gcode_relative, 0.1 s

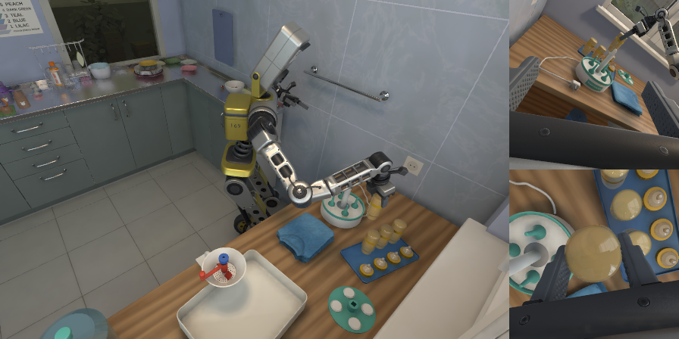R 530 -362 243, 31 14 -94, 39 -92 0, 49. L 251 307 305, 62 -78 -7, -70 -60 40, 110. Base. Camera 74 -1165 988, -4 78 -62, 100 7 3

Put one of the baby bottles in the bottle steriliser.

T1 G91 G1 X-0.9 Y22.3 Z-0.7 A0.0 B0.0 C0.0 S39.1
